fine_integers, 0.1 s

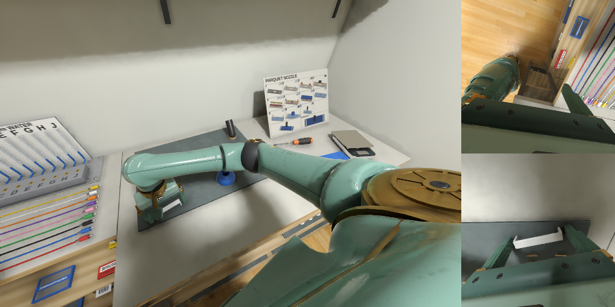R 475 -24 25, 0 -1 -100, -1 100 -1, 105. L 409 355 161, 1 0 -100, 99 -15 1, 100. Base. Head -37 44. Camera 154 -49 521, 57 -43 -70, -60 -80 0
47533,-2384,2490,-232,31384,-119,10457,40857,35500,16074,23796,20434,58,10043,0,0,0,-6422,7711

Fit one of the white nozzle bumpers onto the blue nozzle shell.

47549,-2380,2467,-231,31383,-120,7667,40860,35498,16072,23797,20434,59,10043,2,-1,0,-6418,7711
